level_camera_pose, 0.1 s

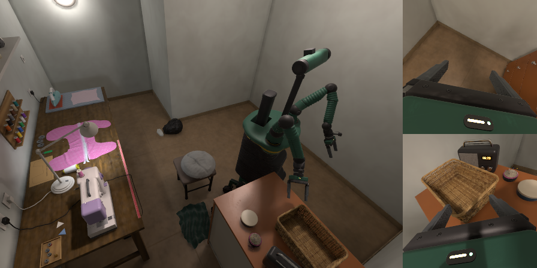R 688 1174 697, -13 57 -81, -99 0 16, 100. L 1212 1240 1183, 41 81 -42, -72 0 -69, 110. Base. Camera 2211, 3 67 74, 100 -4 0
R672793424487557419401500516100 L803810546541581458428500431110 B500500500

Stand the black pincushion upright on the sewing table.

R659793420485559421402500519100
